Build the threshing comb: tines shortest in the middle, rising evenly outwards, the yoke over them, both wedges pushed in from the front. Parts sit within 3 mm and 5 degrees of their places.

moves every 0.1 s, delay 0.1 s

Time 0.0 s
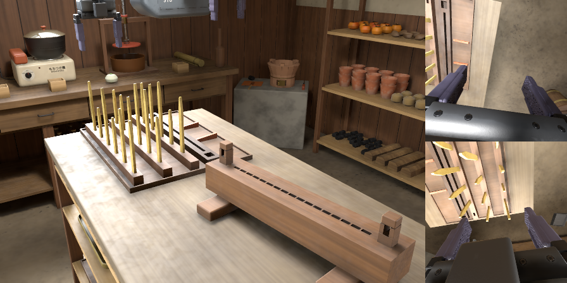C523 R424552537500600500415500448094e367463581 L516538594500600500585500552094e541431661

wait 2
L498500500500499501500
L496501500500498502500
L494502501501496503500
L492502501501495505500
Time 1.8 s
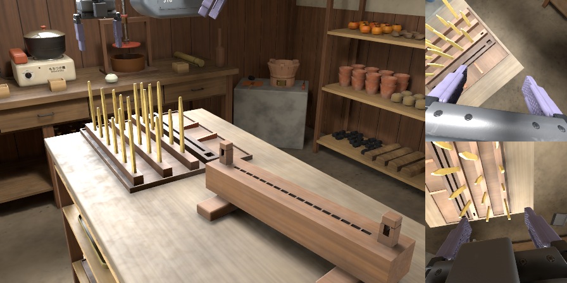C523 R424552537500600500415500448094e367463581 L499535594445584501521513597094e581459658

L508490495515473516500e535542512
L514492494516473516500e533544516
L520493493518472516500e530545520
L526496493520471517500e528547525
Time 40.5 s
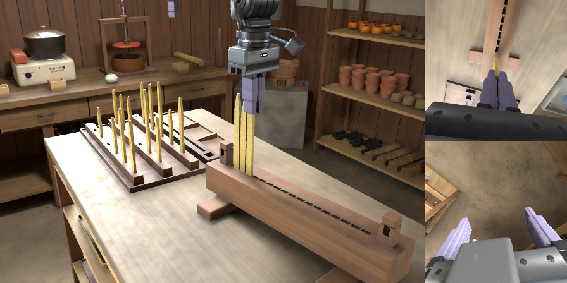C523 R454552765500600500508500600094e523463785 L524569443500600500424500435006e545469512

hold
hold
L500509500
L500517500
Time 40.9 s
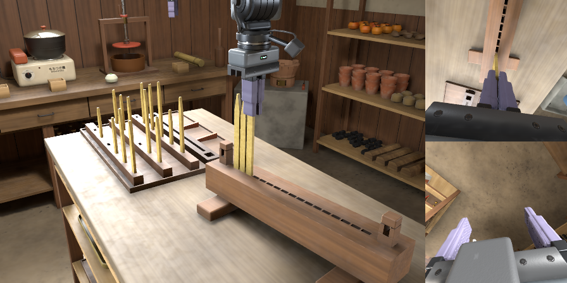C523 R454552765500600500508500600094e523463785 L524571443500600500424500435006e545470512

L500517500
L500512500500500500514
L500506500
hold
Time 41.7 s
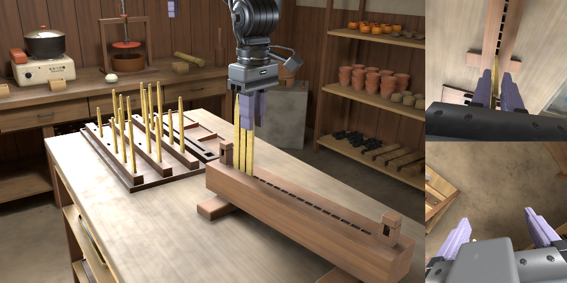C523 R454552765500600500508500600094e523463785 L524577443500600500424500435020e545473511

L500487500
L500474500
L498463502
L495459507
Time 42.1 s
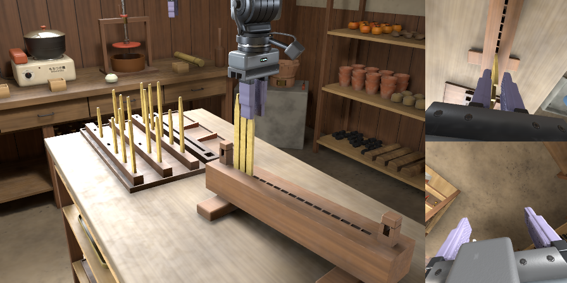C523 R454552765500600500508500600094e523463785 L523564444500600499424500435020e545468513

L489470517
L483485528500501500500
L477496537501502500500
L474502542501502500500
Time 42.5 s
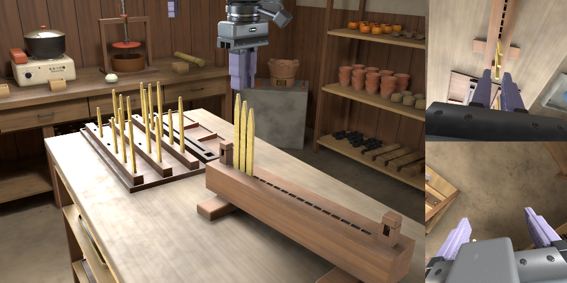C523 R454552765500600500508500600094e523463785 L516558455500600499423500437020e549459519

L472505543
L472506543500502500500
L472506544
L472506544501502500500
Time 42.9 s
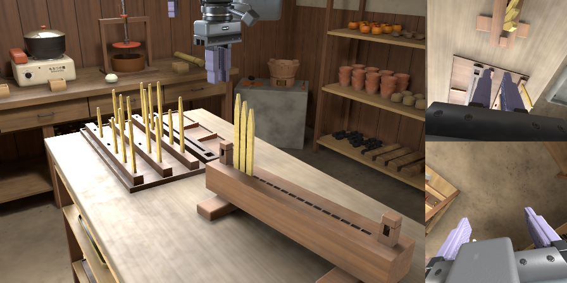C523 R454552765500600500508500600094e523463785 L502560476500600499421500439020e553457522

L472506543
L472507543501502501500
L473507543
L473506544500502500500
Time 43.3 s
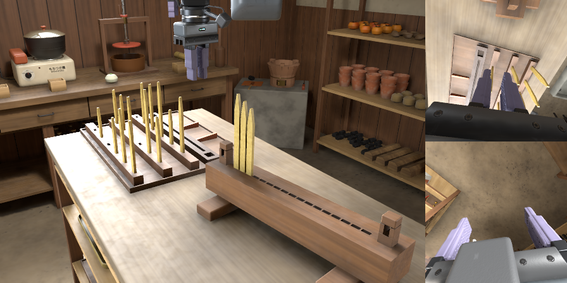C523 R454552765500600500508500600094e523463785 L491563493500600500419500441020e552459520

L472506543
L472506543501502500500
L472506543501502500500
L472507544500502500500
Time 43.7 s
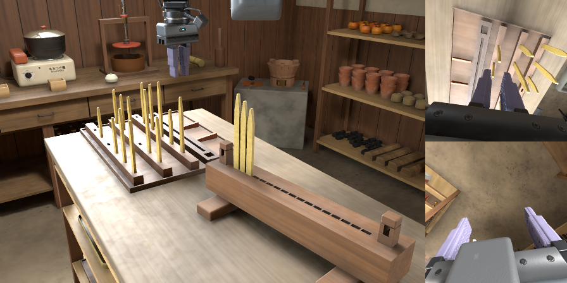C523 R454552765500600500508500600094e523463785 L478565512500600500418500443020e545463516

L473507544500502500500
L473506543501502500500
L472506542e464522488
L473506542500501500500e459515494
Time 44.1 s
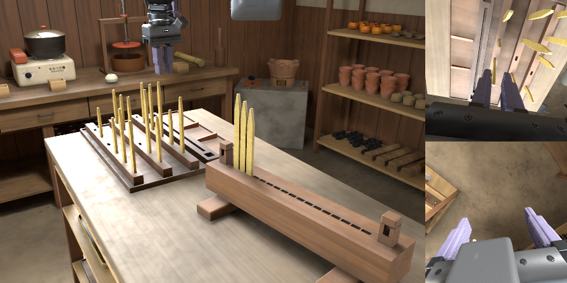C523 R454552765500600500508500600094e523463785 L466568532500600500416500445020e530472510

L478508536500502500500e462511498
L482510529e468518497
L484511524e471515499
L487515518e475504503
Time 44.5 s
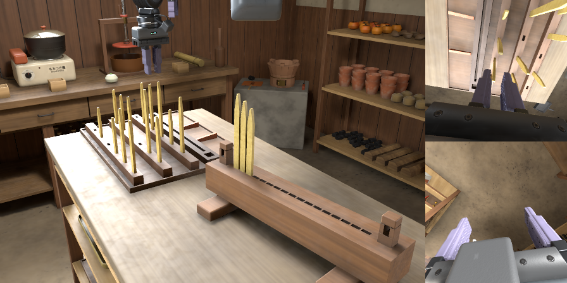C523 R454552765500600500508500600094e523463784 L457573545500600500415500447020e515478509

L492519512500501500500e480502503
L496513506e489504501
L498505502e498502499
Le500500500
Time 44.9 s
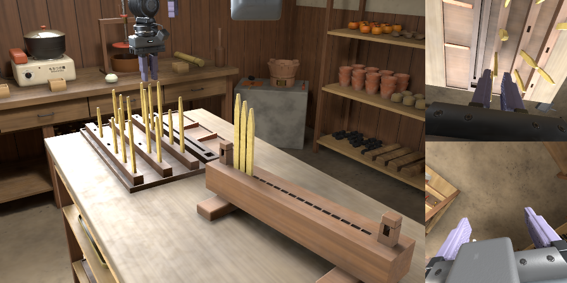C523 R454552765500600500508500600094e523463785 L455578549500600500415500447020e509479510

hold
hold
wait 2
L501515501
L501530502500501501493
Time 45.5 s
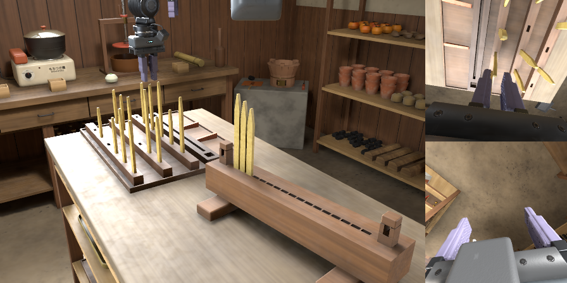C523 R454552765500600500508500600094e523463785 L455581549500600500415500447020e508480510

L501532502
L500525500
L500514499
L500504500
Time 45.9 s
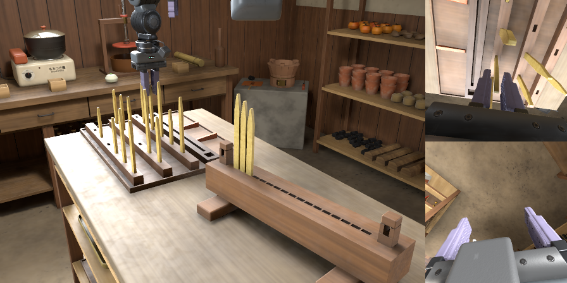C523 R454552765500600500508500600094e523463785 L455592549500600500415500448013e505484509

hold
L500500500500500500487
hold
hold
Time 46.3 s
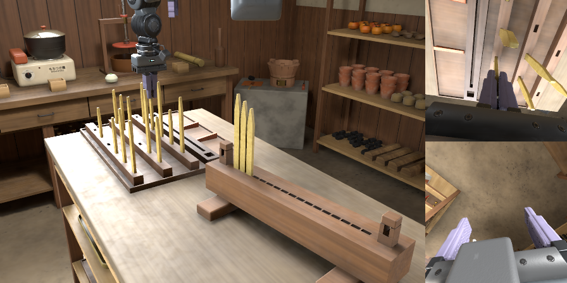C523 R454552765500600500508500600094e523463785 L455592549499600500415499448006e505484509

hold
L500498500
L500488500
L500475500
L500461499
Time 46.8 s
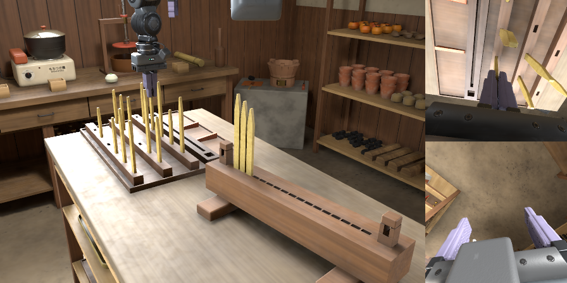C523 R454552765500600500508500600094e523463785 L455588549499600500414499448006e507483509

L499452497e515470505
L496452488e516461510
L494457476500499499500e519469508
L497465464e524481504
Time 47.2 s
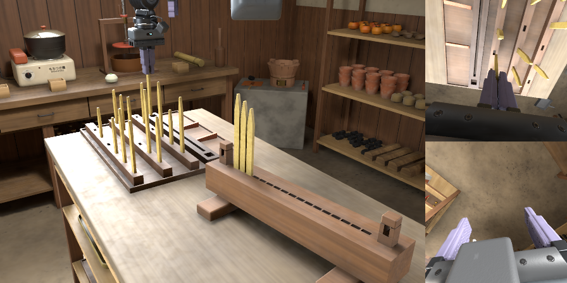C523 R454552765500600500509500600094e523463785 L454566543500600500415500448006e515470512

L503472456500499500500e527476507
L513476455500498500500e531470512
L520477455500498500500e534474513
L524478457
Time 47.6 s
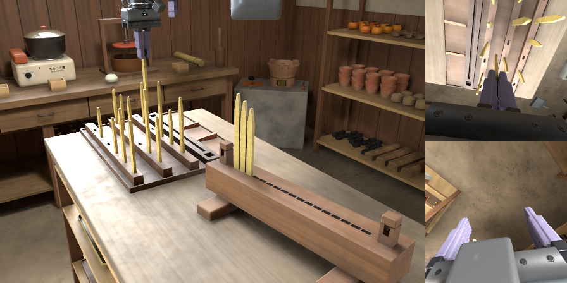C523 R454552765500600500508500600094e523463785 L457555526500600500416500446006e529459516

L526478458500499500500
L528478459499498500500e529489510
L531480460499498499500e527492509
L535486461500498499500e525492510
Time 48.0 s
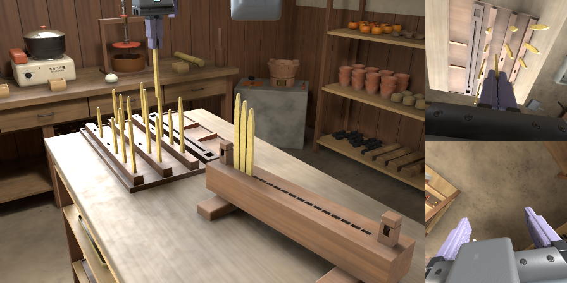C523 R454552765500600500508500600094e523463785 L472544505500600500417500444006e543454521

L537494462
L539502463499499500500
L539507463499498500500
L539510463
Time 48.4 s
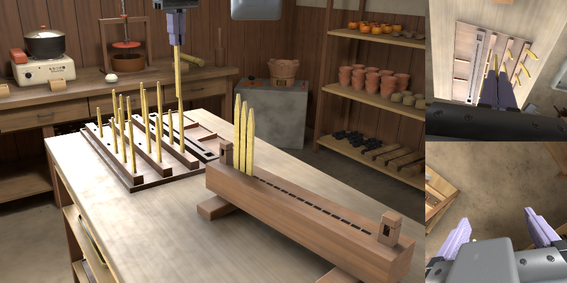C523 R454552765500600500508500600094e523463785 L487544491500600500419500442006e552452525

L539512464500498500500
L538512464
L539512463499498499500
L538512463
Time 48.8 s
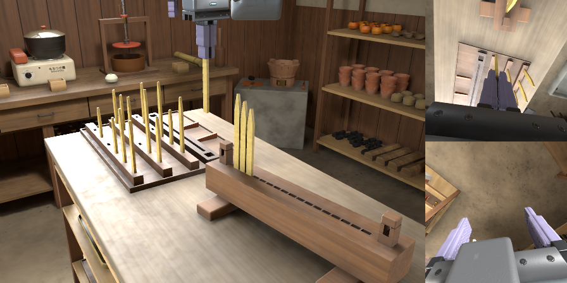C523 R454552765500600500508500600094e523463785 L504549475499600501420500440006e556454525

L538513464500499500500
L539513464500498500500
L538512463499498500500
L535512463499498500500
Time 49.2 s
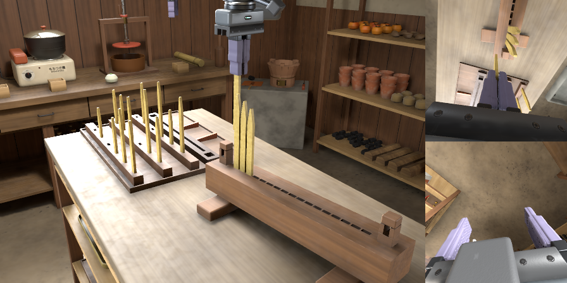C523 R454552765500600500508500600094e523463785 L522555458500600501422500438006e555458521

L529513463
L511516466499499499500
L494519471499498499500
L487522481
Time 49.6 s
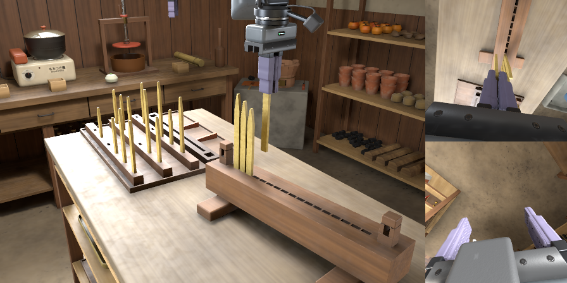C523 R454552765500600500509500600094e523463785 L530562441500600500423500436006e547467514

L488523491
L493515497
L497506499
hold
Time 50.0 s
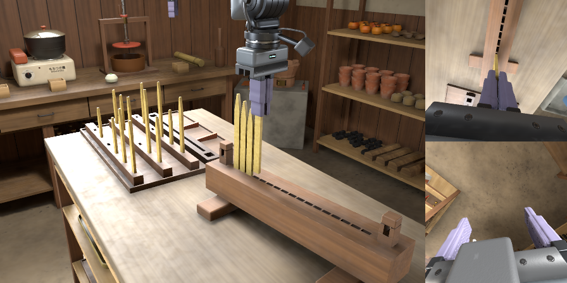C523 R454552765500600500508500600094e523463785 L527569439500600500424500435006e544472511

hold
hold
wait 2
L500503501
L500506501
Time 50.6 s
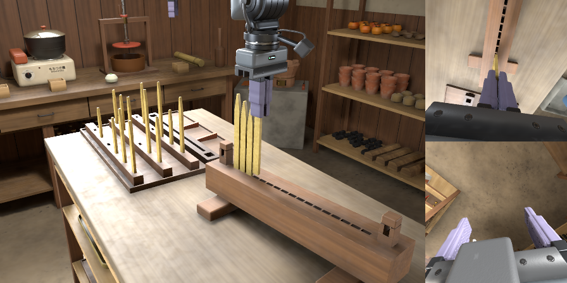C523 R454552765500600500508500600094e523463785 L527570439500600500424500435006e544473511

L500508501
L500508500
L500505500
hold
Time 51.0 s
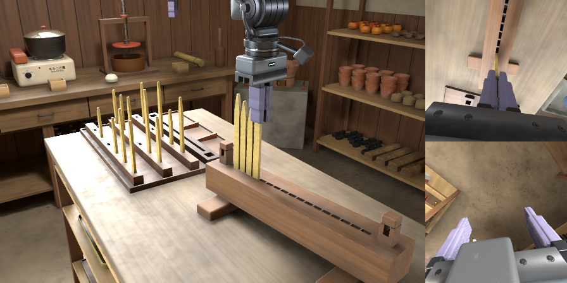C523 R454552765500600500508500600094e523463785 L527573439500600500424500435006e544474510

hold
hold
hold
L500509500
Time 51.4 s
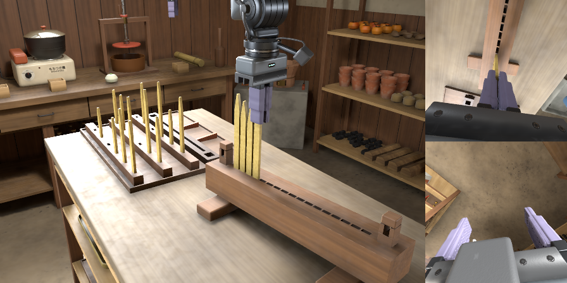C523 R454552765500600500508500600094e523463785 L527573439500600500424500435006e544474510

L500517500
L499518501
L500512500500500500514
L500507500
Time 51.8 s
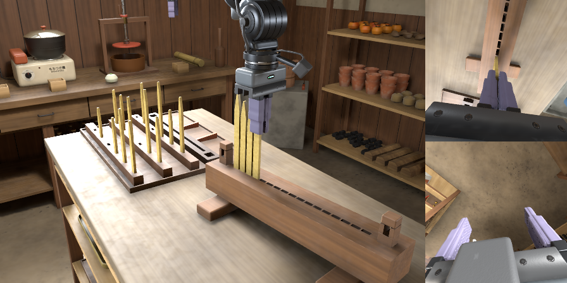C523 R454552765500600500508500600094e523463785 L527579439500600500424500435006e544478509

L500502500
hold
hold
hold
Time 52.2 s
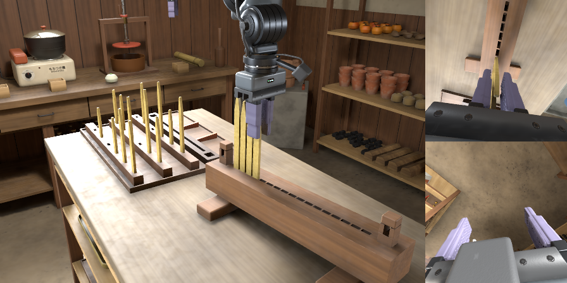C523 R454552765500600500508500600094e523463785 L527580439500600500424500435020e544478509

L500497500
L500485500
L500471500
L498460503
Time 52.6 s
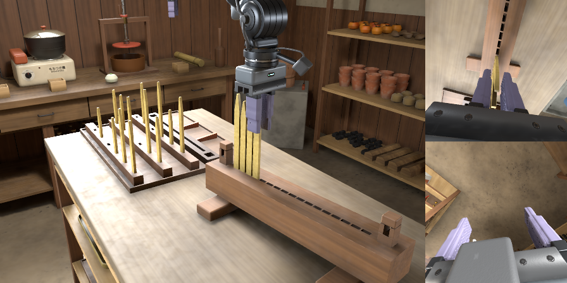C523 R454552765500600500508500600094e523463785 L527573439500600500424500435020e544474510

L494457509
L486467522
L478481534501501500500
L473492542501502500500e514480515
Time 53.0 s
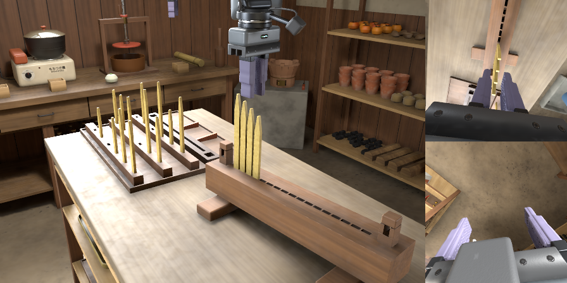C523 R454552765500600500508500600094e523463785 L521559448500600500423500436020e548463516

L471498545500502500500
L471503547
L471505546501502501500
L470506546
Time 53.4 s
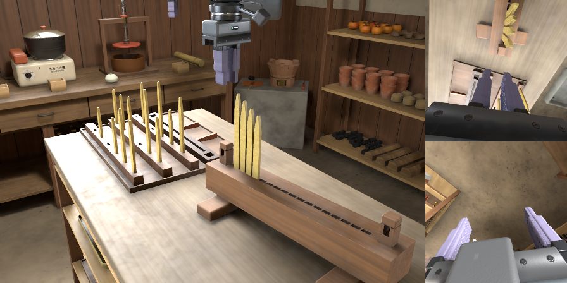C523 R454552765500600500508500600094e523463785 L508559469500600500421500438020e554458521

L470507546501502500500
L470507546
L471507546500501500500
L471507546500502500500
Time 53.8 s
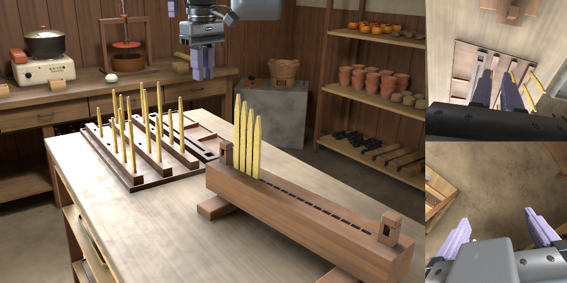C523 R454552765500600500508500600094e523463785 L494562489500600499420500440020e554459520

L471507546501502500500
L471507546501502500500
L471507546
L471507546500501500500
